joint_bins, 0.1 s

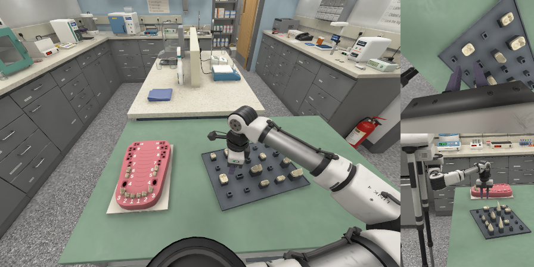R joints 87 94 -81 128 98 -94 -36, 587 -143 129, 0 0 -100, 98 -21 0, 28. Torso joints 671. Base. Head -3 42. Camera 253 -5 609, 74 -5 -67, -6 -100 0

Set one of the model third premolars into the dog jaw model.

137 127 128 121 126 127 93 64 127 128 128 128 128 128
